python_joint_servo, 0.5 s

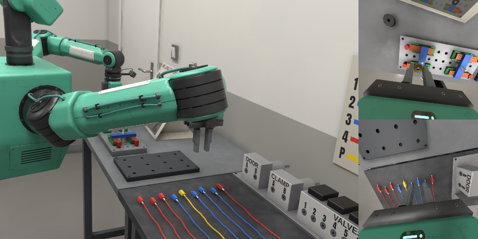R joints 130 61 -125 118 -73 83 -28, 493 -321 134, 0 0 -100, 98 -20 0, 26. L joints 116 57 -110 122 103 -85 50, 479 260 114, 0 1 -100, -20 -98 -1, 24. Torso joints 600. Base. Camera -220 -1151 549, 57 77 -29, 81 -58 6
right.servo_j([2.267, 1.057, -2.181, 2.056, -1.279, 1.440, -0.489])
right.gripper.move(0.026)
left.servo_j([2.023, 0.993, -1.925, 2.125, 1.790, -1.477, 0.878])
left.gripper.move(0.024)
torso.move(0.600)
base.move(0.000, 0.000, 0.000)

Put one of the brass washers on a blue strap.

right.servo_j([2.267, 1.058, -2.180, 2.056, -1.279, 1.440, -0.490])
left.servo_j([1.980, 0.964, -1.931, 2.139, 1.755, -1.434, 0.922])
left.gripper.move(0.013)
